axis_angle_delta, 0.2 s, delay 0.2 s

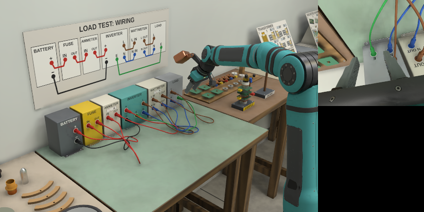R 665 -483 112, 49 -15 -86, 30 95 0, 49. Camera 106 1005 742, 40 -82 -42, -90 -44 0

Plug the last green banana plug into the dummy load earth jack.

position: -7.9 2.5 6.0; rotation: 0.30 0.95 0.00 5.5; gripper: 11.0
